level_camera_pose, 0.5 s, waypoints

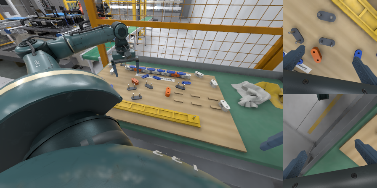R 366 282 49, 0 100 0, -64 0 77, 110. L -80 313 499, 7 100 0, -98 7 -16, 110. Base. Head 50 44. Camera 459, 0 70 72, 100 0 0
R591570262500600500436500577110 L480578375507600500402507484110 B500500500 E500500

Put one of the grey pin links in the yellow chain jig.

L484582378499600500402499482110
